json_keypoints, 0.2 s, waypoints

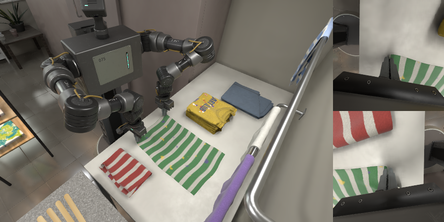R 416 -82 841, 5 1 -100, -99 -14 -5, 2. L 364 158 841, 5 1 -100, 99 14 5, 2. Base. Camera 919 -364 1649, -50 49 -72, 67 74 4
{"right": {"points": [409.2, -82.6, 960.4, 426.5, -80.4, 841.1, 404.7, -83.5, 840.0]}, "left": {"points": [357.6, 157.9, 960.6, 374.7, 160.1, 841.3, 353.1, 156.9, 840.2]}, "base": [0.0, 0.0, 0.000]}

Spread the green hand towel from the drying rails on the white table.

{"right": {"points": [407.7, -83.4, 959.2, 432.0, -79.8, 840.3, 395.4, -85.0, 838.5]}, "left": {"points": [357.3, 157.0, 960.5, 381.3, 160.6, 841.5, 344.9, 155.2, 839.7]}}
